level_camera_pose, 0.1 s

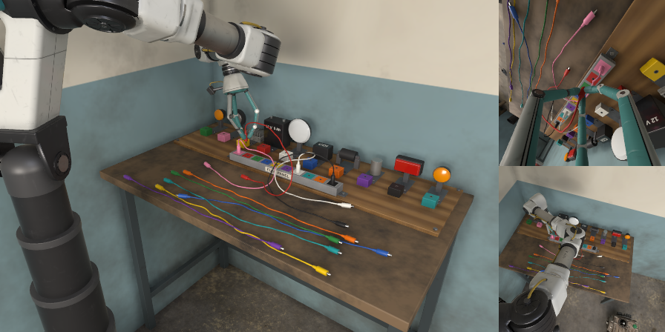R -17 493 1182, 20 93 -32, 61 13 78, 7, tips 0 -9 198, 11 6 198, -7 5 198. Base. Camera 608, -1 46 89, 100 1 0
R496623545520593468561513578007t500500500i500500500m500500500 B500500500

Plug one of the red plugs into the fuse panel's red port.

R494627544520593469561513578009t500514495i479489490m521488490
